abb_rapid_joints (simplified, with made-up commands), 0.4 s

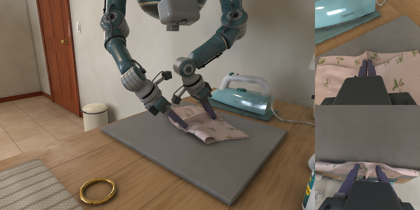R joints 41 6 -77 33 -71 60 -113, 275 20 29, -28 65 -70, -92 -40 0, 47. L joints 49 5 -108 63 -119 93 6, 216 152 29, -21 55 -81, 93 36 0, 2. Torso joints 688. Camera 922 -82 318, -94 4 -33, 3 100 2
T_ROB_R: MoveAbsJ [41.3,6.4,-76.8,32.7,-70.7,59.9,-112.7], v10, fine, tool0;
T_ROB_R: g_MoveTo 46.8;
T_ROB_L: MoveAbsJ [49.3,4.5,-108.0,63.3,-119.0,92.6,5.7], v10, fine, tool0;
T_ROB_L: g_MoveTo 2.4;
Set_torso [688.5];

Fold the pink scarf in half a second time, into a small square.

T_ROB_R: MoveAbsJ [40.2,9.5,-77.1,38.1,-71.4,57.2,-110.1], v60, fine, tool0;
T_ROB_R: g_MoveTo 45.5;
T_ROB_L: MoveAbsJ [49.0,4.7,-108.1,63.5,-119.1,92.2,5.8], v10, fine, tool0;
T_ROB_L: g_MoveTo 2.0;
Set_torso [687.7];
